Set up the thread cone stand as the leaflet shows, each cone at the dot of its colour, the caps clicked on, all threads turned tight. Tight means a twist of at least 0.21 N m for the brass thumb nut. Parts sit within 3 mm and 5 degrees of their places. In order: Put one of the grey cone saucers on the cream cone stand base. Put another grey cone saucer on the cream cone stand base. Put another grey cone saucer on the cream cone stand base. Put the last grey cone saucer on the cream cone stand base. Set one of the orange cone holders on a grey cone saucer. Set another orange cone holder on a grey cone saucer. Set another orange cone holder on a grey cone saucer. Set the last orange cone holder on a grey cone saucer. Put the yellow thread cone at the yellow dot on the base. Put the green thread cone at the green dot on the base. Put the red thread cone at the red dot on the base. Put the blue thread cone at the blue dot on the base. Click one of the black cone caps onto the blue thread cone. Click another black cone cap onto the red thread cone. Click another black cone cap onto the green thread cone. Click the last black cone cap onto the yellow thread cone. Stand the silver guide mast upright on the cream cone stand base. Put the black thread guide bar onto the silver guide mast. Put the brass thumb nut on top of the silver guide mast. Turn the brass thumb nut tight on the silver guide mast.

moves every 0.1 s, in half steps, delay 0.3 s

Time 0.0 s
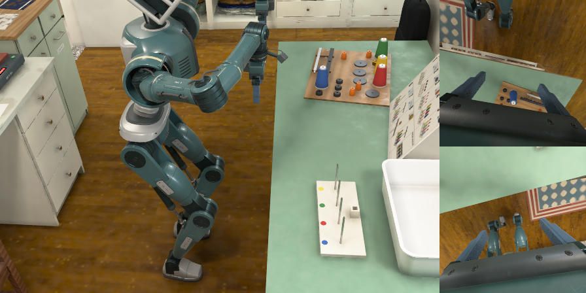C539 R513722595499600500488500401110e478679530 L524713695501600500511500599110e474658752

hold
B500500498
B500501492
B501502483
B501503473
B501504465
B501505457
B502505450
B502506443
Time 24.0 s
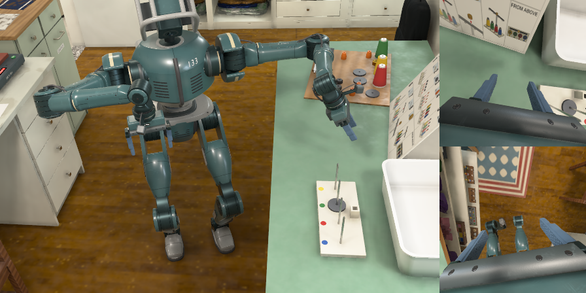C539 R425741548500600501403500475110e352697558 L596757582550586492484500401064e572716658

L540518600e467532590
L540518600499502502500e461534584
L542516601
L544518601500504500500
L544518601
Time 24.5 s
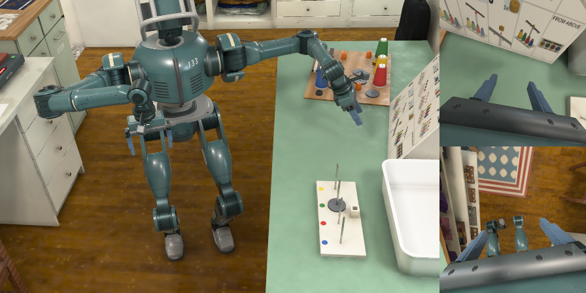C539 R425741548500600501403500475110e352698558 L607762609549586491482500402064e565724684

L542516601500502500500
L542516601500502500500e454522551
L542518601e456520544
L541518598500502500500e462516535
L543516599e466510530
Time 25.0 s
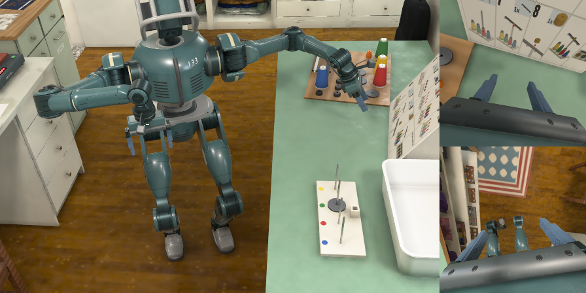C539 R425741548500600501403500475110e352697558 L618766636549587489480500402064e554729703

L542516601500504500500e470510525
L542516601e476508519
L544518601e480508514
L544516601501502498500e488504509
L537520586e492504505
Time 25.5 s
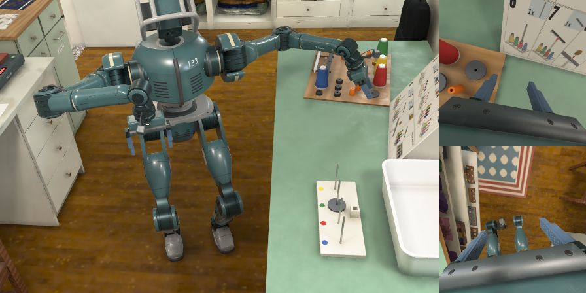C539 R425741548500600501403500475110e352697558 L629770663548587488477499403064e544734712

L522526555e496510501
L511524528
L505512510
hold
L500500500500502500500
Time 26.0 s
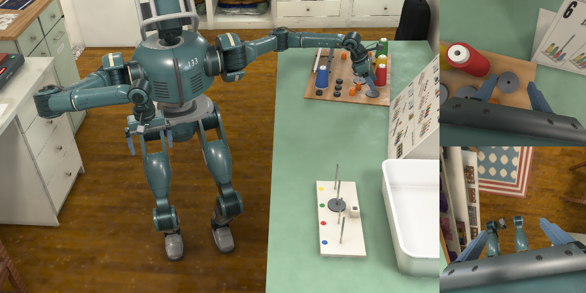C539 R425741549500600501403500475110e352697558 L637776684549586487476499403064e540735714

hold
L500500500500500500500
L503510499500500500510
L505530498
L508544496
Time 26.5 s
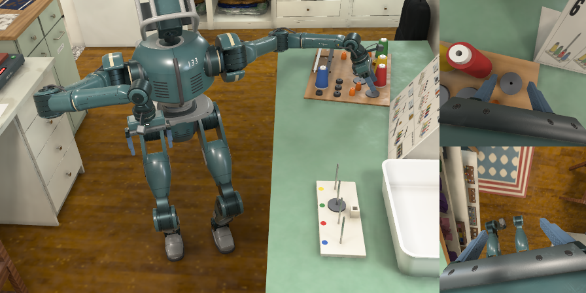C539 R425741548500600501403500475110e352697558 L638777684549586487475500403064e540736714

L505546498
L502534501
L500518500e499512497
hold
hold
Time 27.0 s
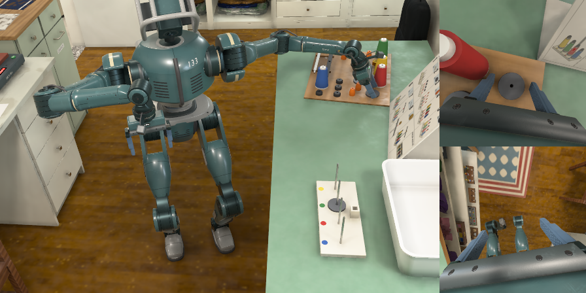C539 R425741548500600501403500475110e352697558 L639786684548587487475500403074e541738713

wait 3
L498504499502500501460
L498504499502500501460
L500504500499500502460
L501504504499500502460
L499504504502500501460
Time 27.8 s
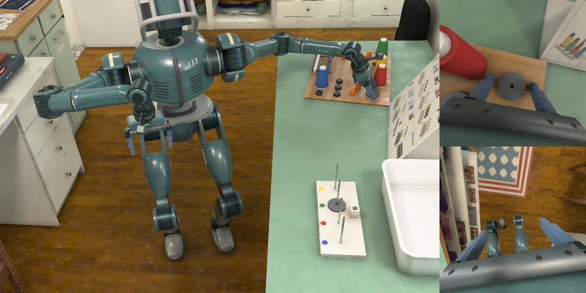C539 R425741548500600501403500475110e352697558 L639787684549586487475500403074e541739713

L499504502502500501490
L496496494500498500490
L490480481500498500490
L480468456
L467466426500498500500e504490499
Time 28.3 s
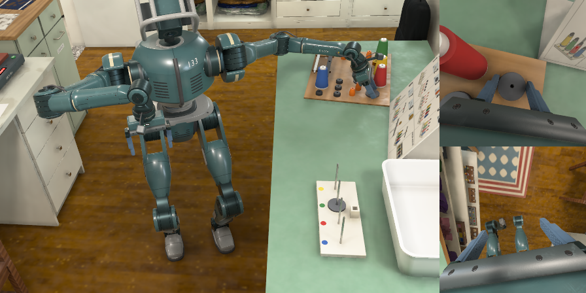C539 R425741548500600501403500475110e352697558 L639787684549586487475500403057e541739713

L460472406e511494493
L457474397499496502500e517492489
L456476399e523492483
L456474399500496500500e527490480
L455472401e534488472
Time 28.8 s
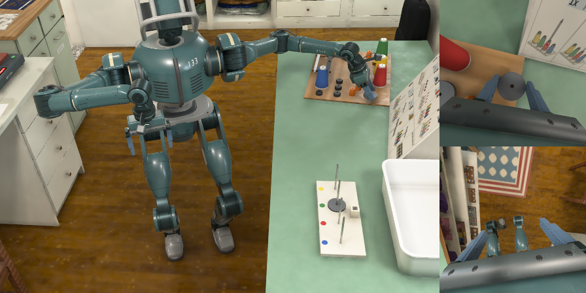C539 R425741548500600501403500475110e352697558 L633780669549586488477500403057e541737713

L455472401500496500500e538486467
L457474401e543484458
L458474399499498502500e549480448
L458474399499496502500e548482443
L456474399500496500500
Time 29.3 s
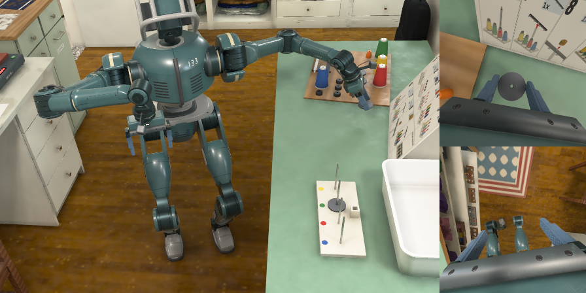C539 R425741548500600501403500475110e352697558 L621773643549586490480500402057e549734707

L457472401500496500500
L455474401
L457474401500498500500
L458474399500496500500
L460472400500496500500
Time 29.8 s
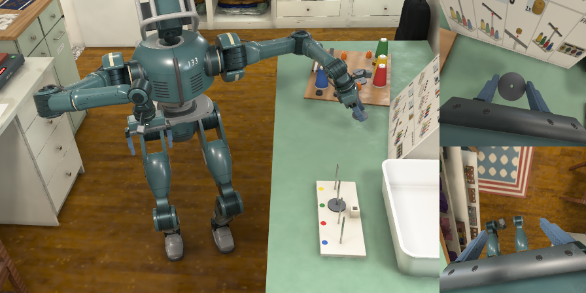C539 R425741548500600501403500475110e352697558 L610766616549587492483500401057e562728691

L458472399500496500500
L458472399
L457474401500498500500
L457474401500496500500e499462393
L457474401e490458394
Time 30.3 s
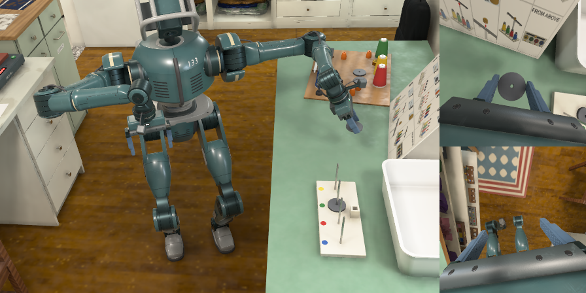C539 R425741548499600501403500475110e352697558 L599759589549587493487500401057e571718667

L458470399498498499500e483466396
L458472399498498499500e475470395
L458476399498496499500
L458482399
L465500421500498500500
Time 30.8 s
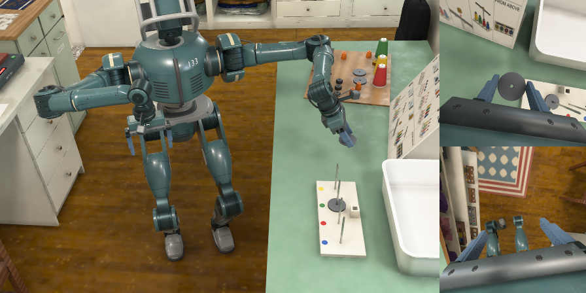C539 R425741548499600501403500475110e352697558 L588752563550587495489500401057e570709640

L482528457
L495536485
hold
L500504500
hold
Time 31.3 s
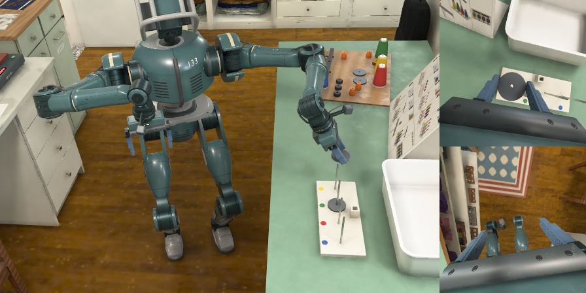C539 R425741548500600501403500475110e352697558 L578751541550587496492500400057e561705617

hold
L495506502
L490512503
L492516504
L499518502
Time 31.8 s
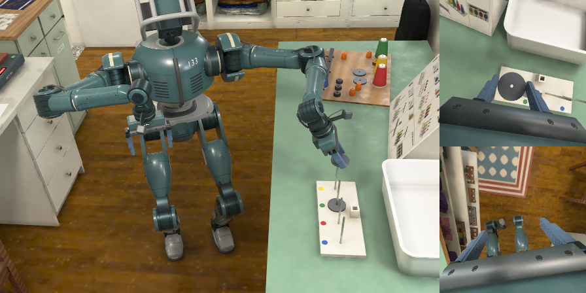C539 R425741548500600501403500475110e352697558 L578753541550587496492500400057e561706617

L500532500
L500548500
L500568500
L500580500
L499588502
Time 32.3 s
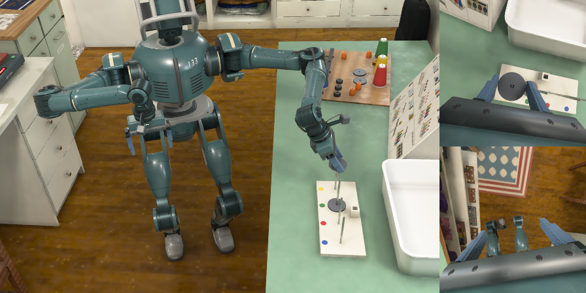C539 R425741549500600501403500475110e352697558 L577759541550587496492500400057e562708617

L500584500e496526488
L500568500
L498548499
L498526499
L500508500
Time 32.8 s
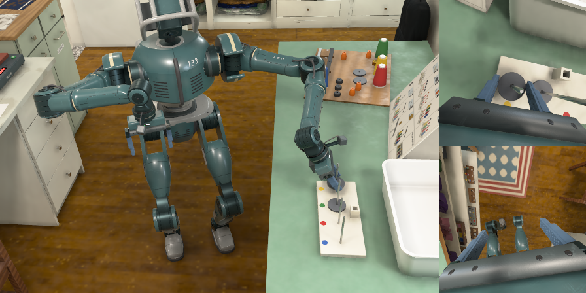C539 R425741548500600501403500475110e352697558 L577780541550587496492500400057e562716616

hold
hold
L500502500500500500500
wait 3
L500502500500500500510
L500502500500500500509
hold
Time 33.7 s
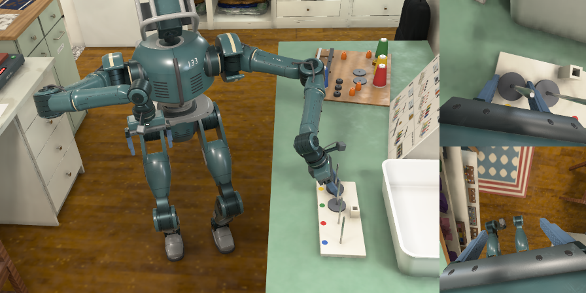C539 R425741549500600501403500475110e352697558 L577784541550586495492499400057e561718615

hold
L497494501502500501500
L486476503
L480446501
L487412502
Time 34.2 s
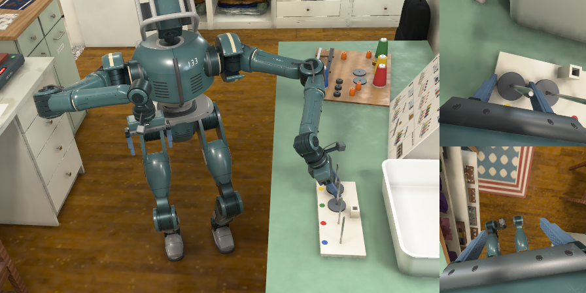C539 R425741549500600501403500475110e352697558 L577784541550586495492499400065e561718615

L497392501
L502386505
L508394520500498500500
L516412550500496500500
L524442579502492501500e527480572
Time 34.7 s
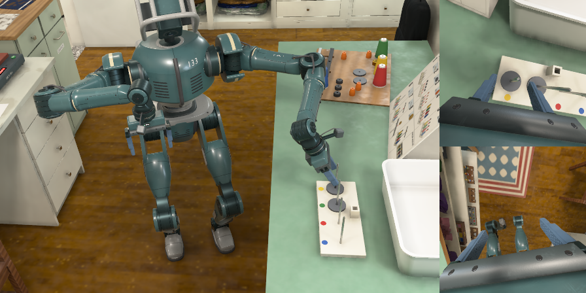C539 R425741548500600501403500475110e352697558 L574768542550587495492499400066e562712617

L532478599502492501500
L534504606500490500500
L535516609500490500500
L535518609500490500500
L534518610502490501500
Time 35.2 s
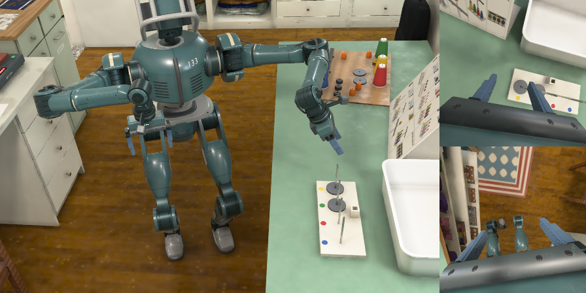C539 R425741549500600501403500475110e352697558 L579749557550587498496500400066e567706631

L535516609502492501500
L533516608502492501500
L534516610500490500500
L533516608500490500500
L535516609500490500500
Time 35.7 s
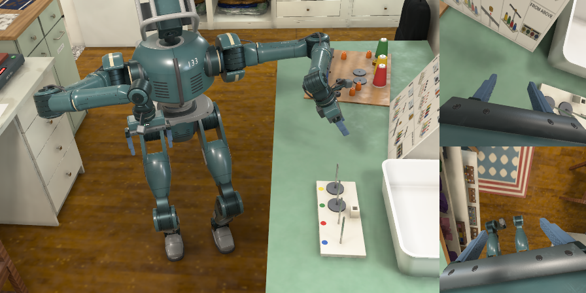C539 R425741548500600501403500475110e352697558 L588753586550587502504499400066e571714658

L534516606502492501500e464546591
L535516609502492501500e458548587
L534516606500490500500e453540581
L535516609501490498500e447538576
L535516609501492498500
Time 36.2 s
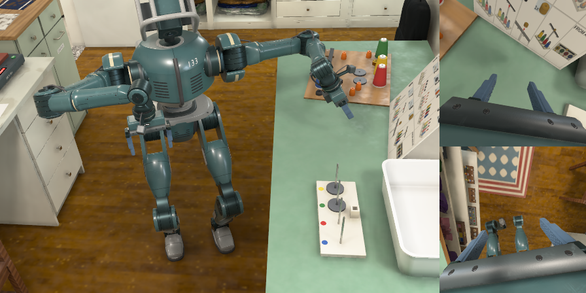C539 R425741548500600501403500475110e352697558 L597757615549587506513500401066e565725685

L535516609500490500500
L535516609500490500500
L534516606500492500500e446520548
L535516609500490500500e449520541
L535516609500490500500e451516535
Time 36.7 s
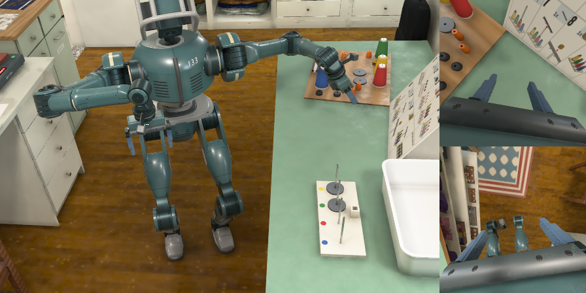C539 R425741549500600501403500475110e352697558 L606762644549587510521499402066e551735704

L535516609500490500500e455508530
L536516611502492501500e461506526
L537516609503492499500e467506520
L535516609501490498500e473504516
L534516606500490500500e479504511
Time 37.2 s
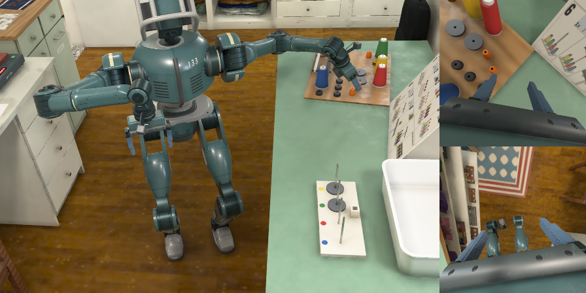C539 R425741548500600501403500475110e352697558 L615766673548587514529499404066e537739715

L535516609500490500500
L535514607501492498500
L534514610501492498500
L535514609501490498500e508498496
L533518597500492500500e514498492
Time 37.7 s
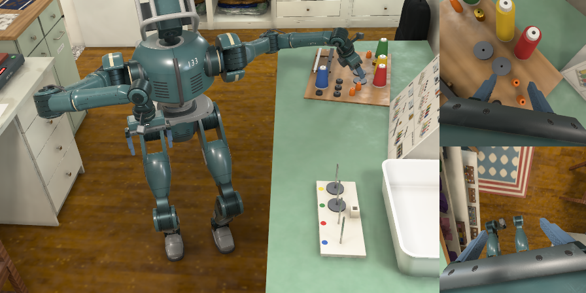C539 R425741548500600501403500475110e352697558 L624770701546587518537500407066e531740719

L524526568500494500500e514504490
L512524536
L506514513
L501504503
hold
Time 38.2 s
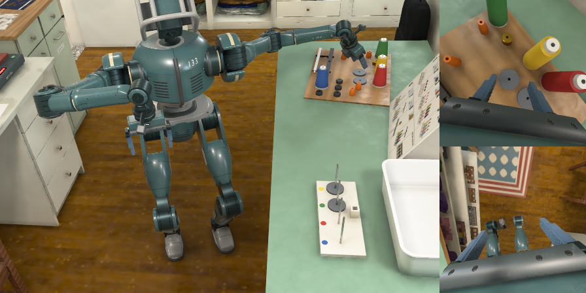C539 R425741549500600501403500475110e352697558 L631775727545587521543500410066e533739718

hold
L505520498500498500509
L510540497
L510548497
L504544499
